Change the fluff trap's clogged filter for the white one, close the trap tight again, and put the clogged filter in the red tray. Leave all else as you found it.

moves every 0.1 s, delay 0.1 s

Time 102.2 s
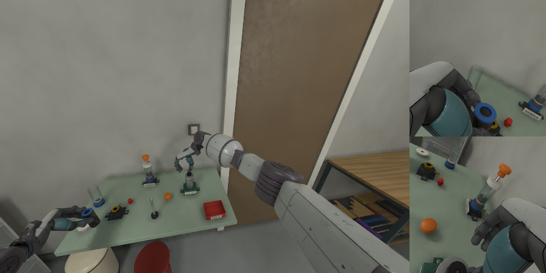C525 R471639427500600500403500524038t521530653i534588654m509588654e558578332 L374638346547564562579501439028t522468653i530418655m506422654e377641186

R508501477
R497500476t505497501
R487500478t507500501
R478500486t508504500
R474500496t508509500
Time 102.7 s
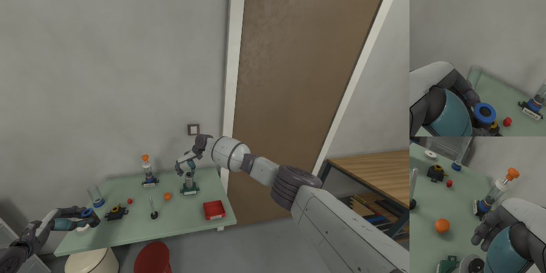C524 R472639418501600500403500524048t518520654i534588654m509588654e570581330 L374638346547564562579501439028t522468653i529418654m506422654e377641186

R473500507t506512499e472495504
R476499516t501515498e465492505
R488500523t497510498
R500502523t496500500
R514500519t496497500
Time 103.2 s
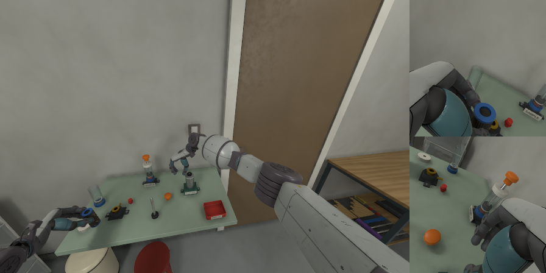C525 R463640424500600499403501524035t525533652i534588654m509588654e558579332 L374639346547564562579501439028t522468653i529418654m506422654e378641186

R522498512t497496501 Lt500486497
R524499501
R521500490
R520499480e544505496
R519499476t502498500e545503494
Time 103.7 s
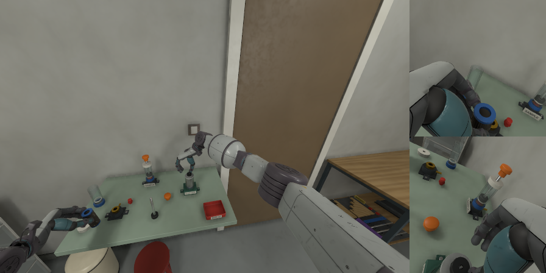C525 R473639426500600500403500524036t518531653i534588654m509588654e561580332 L374639346547564562579501439028t521468653i529418654m506422654e377641186

R513499480
Rt505498500
Rt501500500
hold
hold
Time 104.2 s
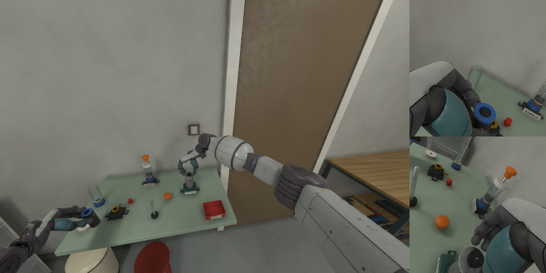C524 R477638420500600500403500524040t522528653i534588654m509588654e573580330 L374638346547563562579501439028t521468653i529418654m506422654e377641186

hold
R502499500
R501499500
hold
hold
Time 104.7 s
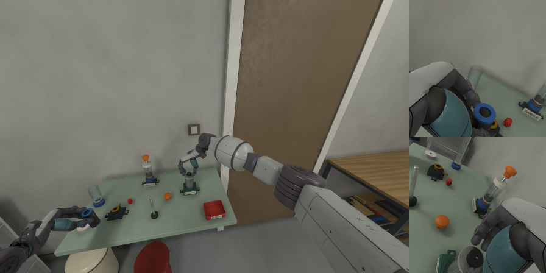C524 R477638420500600500403500524040t522528653i534588654m509588654e573580330 L374638346547564562579501439028t521468653i529418654m506422654e377641186

hold
hold
R495501501
R489503501
R485503495
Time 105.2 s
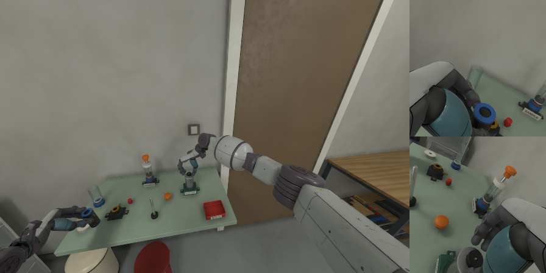C524 R476639420500600500403500524040t522528653i534588654m509588654e572580330 L374638346547564562579501439028t521468653i529418654m506422654e377641186

R484502489
R480501490
R476501496t504510499
R474499507t502513499
R475500516t500517498
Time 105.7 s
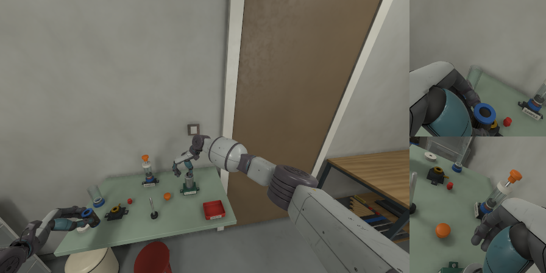C524 R468639418501600500403501524052t523515654i534588654m509588654e567581331 L374638346547564562579501439028t521468653i529418654m506422654e377641186

R483500523t497523498
R495500527t491528497
R513501524t494509498
R523501513t498496500
R525498500t499492501e523499500
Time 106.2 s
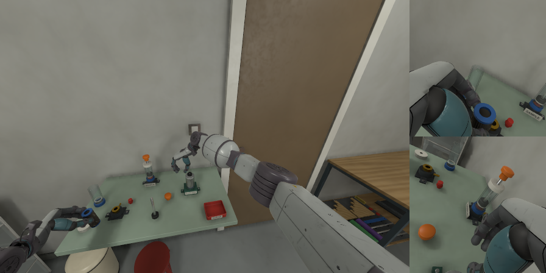C525 R467640427501600499403501524031t522537651i534588654m509588654e554579332 L374639345547564561579501439028t521468653i529418654m506422654e378641185

R523498488e535501498
R520499480t500496501
R518499477t503496501
R511499482
R505499491
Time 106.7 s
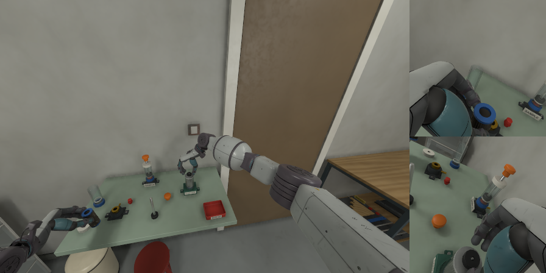C525 R477639421500600500403500524040t521528653i534588654m509588654e570580330 L374639346547564561579501439028t521468653i529418654m506422654e377641186

hold
hold
hold
Rt499500500
Rt499503500i500498500m500497500
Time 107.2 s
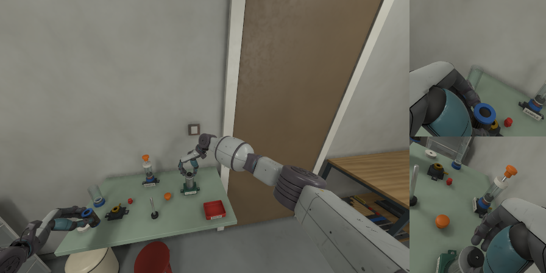C525 R477639420500600500403500524040t522528653i534588654m509588654e573581330 L374639346547564562579501439028t521468653i529418654m506422654e378641186

Rt500505500i500496500m500496500
Rm500496500
Rt500504500i500496500m500496500
Rt500503500i500496500m500496500
Rt500504500i500496500m500496500
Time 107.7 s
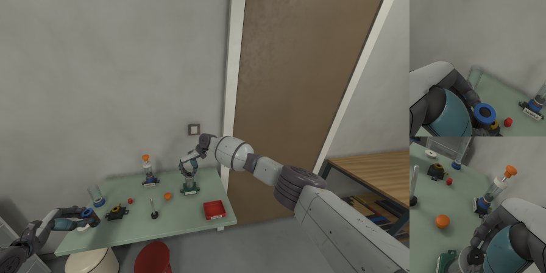C525 R477639420500600500403500524029t522533653i534583654m509583654e573581330 L374639346547564562579501439028t521468653i529418654m506422654e377641186

Rt500498500i500496500m500495500
Ri500496500m500495500
Ri500496500m500495500
Ri500496500m500501500
Ri500496500
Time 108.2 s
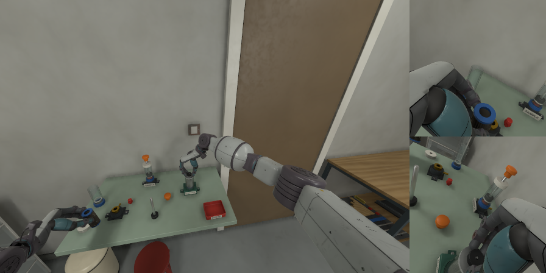C525 R477639420500600500403500524025t521531653i534577654m509577655e573581330 L374639346547564562579501439028t521468653i529418654m506422654e377641186

Rt500502500i500501500m500499500
Rt501512498i499496499m499493498
Rt501518496i499493498m499490497
R500500500500506500500t501514497m499492497
R500500501500516500500t501516495i499492497m500491496
R501500501500526500500t502520494i498491497m500490496
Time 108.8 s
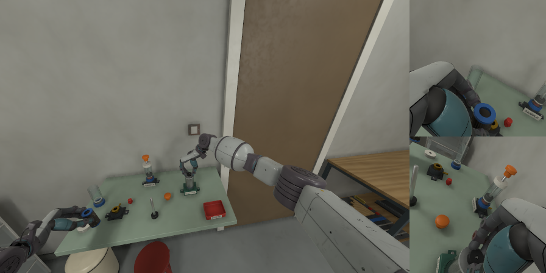C525 R477639420500600500404500526021t522535653i534575654m509576654e574581330 L374639346547564562579501439028t521468653i529418654m506422654e377641186

R501500500500532500500e522498496
R501500500501535500500t504520494m499489495e516508494
R501500501501536500500t507523493i498490496m499487494
R501499502501537500500t510525492i498490496m498485493
R502499502500537499500t511526492i498489496m498484493
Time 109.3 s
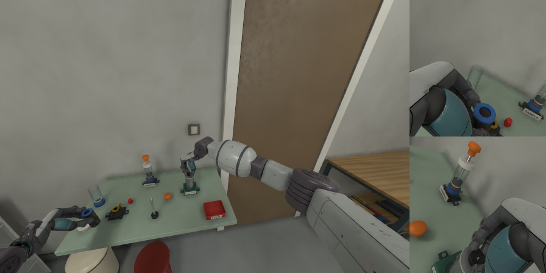C524 R477639420500600500430500572018t515537652i534573654m509576654e582583328 L374639346547563562579501439028t521468653i529418654m506422654e377641186

R502499501500540499500t512526491i497490496
R502499502500544499500
R502499502501549499500t514526492
R503499502501551499500
R504499502500547498500e458501506
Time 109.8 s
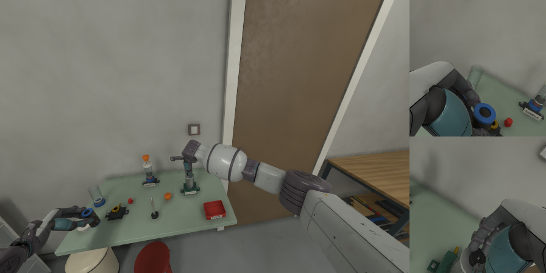C525 R477639420499600500494500600016t514537651i534572653m508576654e576585329 L374639346547564562579501439028t521468653i529418654m506422654e378641186

R504499501500539498500t517526492e461497506
R504499500500526498500
R500500500500512499500t518528491i497488496m500490495
hold
Ri497486495m500494497
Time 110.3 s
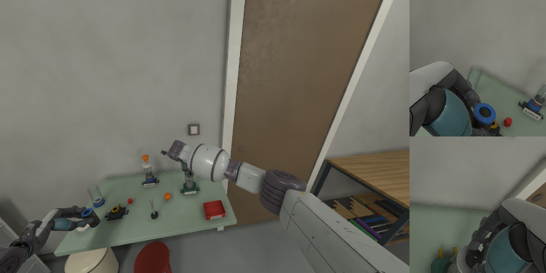C524 R478639420500600501547500588015t514536652i534574654m508570652e561585330 L374638346547564562579501439028t521468653i529418654m506422654e377641186

Rt517527491
Rt509513497i498493498m500497499
Rt500499500i499500500m500499500
Ri500501500m500501500
Rt501500500
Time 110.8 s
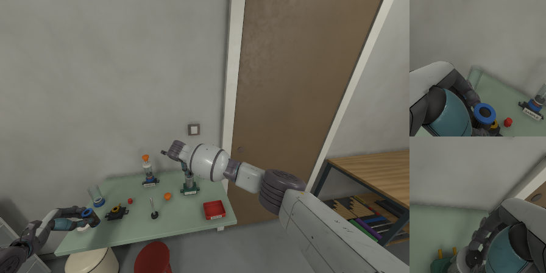C524 R478639420500600501547499588018t513534652i534575654m508570652e561585330 L374639346547564562579501439028t521468653i529418654m506422654e377641186

Rt502501500i500501500m500502500
Rt502500500i500502500m500502500
Rt503496500i500507500m500507500
Rt507492500i500510500m500513501
Rt508492501m501513502
Rt505497501i500505501
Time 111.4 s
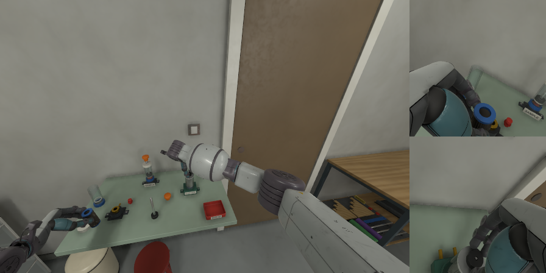C525 R478639420500600500548500588031t516529652i534582654m508579653e560585330 L374639346547564562579501439028t521468653i529418654m506422654e377641186

Rt502502501
hold
Rm500501500
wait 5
R499500499
hold
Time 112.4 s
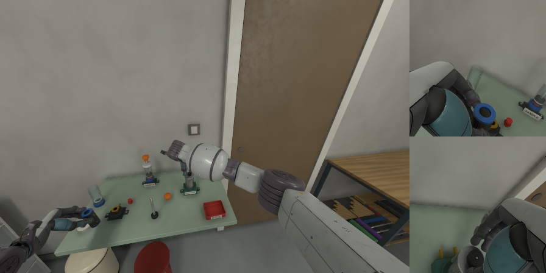C525 R478639420500600500548500588039t521528653i534587655m509588654e560585330 L374639346547564562579501439028t521468653i529418654m506422654e377641186

hold
hold
R501491500502500503500t500499500i499501500m500501501 L510488503500501500500
R502481500504500508500t500495500i499505500m500505501 L522476505
R504470499506499512500t500492500i500508500m500508500 L533466508500502500500
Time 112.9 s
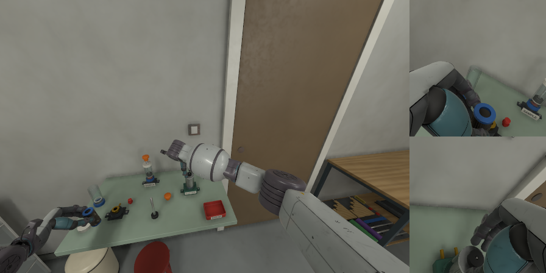C525 R478637420498600502548500588040t521528653i534588655m509588655e562585330 L377636346547563561579501438028t521468653i529418654m506422654e378641187

R506465496507498515500t500490500i500510500m500510500e537501495 L539465509500502500500
R505461493508498517500t500489500i500511500m500511500e541502493 L545468511500503500500
R505460490508498519500t500492500m500508500e542505490 L547474511500503500500
R505463485508498519500e542510487 L550483512499503500500
R506464481509498519500e541512484 L552489513500503500500
